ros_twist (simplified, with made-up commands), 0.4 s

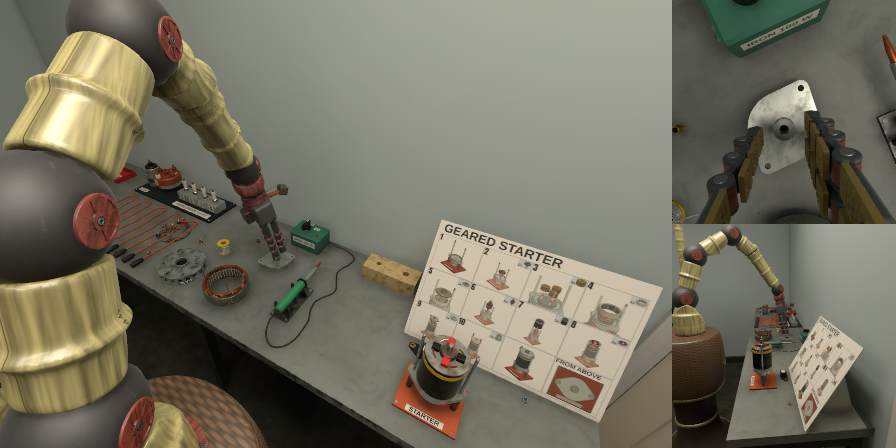R 583 235 78, 19 -7 -98, -35 -94 0, 38. Base. Camera 40 -297 710, 69 41 -60, 52 -85 2

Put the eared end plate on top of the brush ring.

twist: {linear: {x: 0.001, y: 0.000, z: -0.066}, angular: {x: 0.00, y: 0.00, z: 0.00}}
gripper: {position: 0.038}
cmd_vel: {linear: {x: 0.000, y: 0.000}, angular: {z: 0.000}}
